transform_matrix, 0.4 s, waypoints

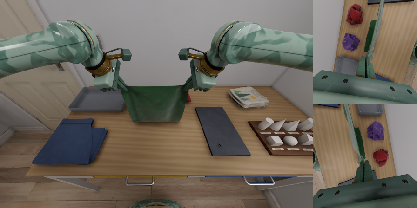R 495 -121 334, 38 27 -88, 92 0 40, 2. L 494 129 334, 38 -25 -89, -92 1 -39, 2. Base. Head 0 46. Camera 146 0 597, 70 0 -72, 0 -100 0
right matrix: -0.108 0.918 0.383 0.495 0.964 0.002 0.266 -0.121 0.243 0.398 -0.885 0.334; gripper: 0.002
left matrix: -0.105 -0.920 0.377 0.494 -0.968 0.007 -0.251 0.129 0.228 -0.391 -0.892 0.334; gripper: 0.002
base: 0.000 0.000 0.000
head: -0.001 0.800

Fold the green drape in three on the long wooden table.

right matrix: -0.085 0.942 0.324 0.452 0.969 0.002 0.248 -0.121 0.234 0.335 -0.913 0.316; gripper: 0.000
left matrix: -0.083 -0.945 0.316 0.451 -0.972 0.007 -0.235 0.129 0.220 -0.327 -0.919 0.316; gripper: 0.004
